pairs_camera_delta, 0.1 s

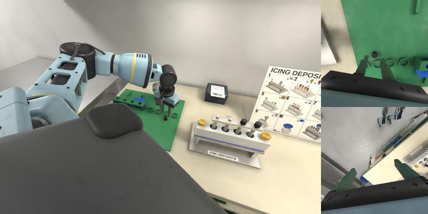R 425 162 -20, 0 73 68, -67 -51 55, 110. L 28 28 662, 0 74 67, -80 -40 44, 35. Base. Head 48 43. Camera 1410, 0 -74 -68

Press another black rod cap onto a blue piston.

R: position x=+0 y=+0 z=+0 | L: position x=+0 y=+2 z=+2 rotation rx=+0.0 ry=+0.0 rz=+0.0 | base forward=+0 left=+0 turn_left=+0.0 | head pan=-0.1 tilt=+0.0
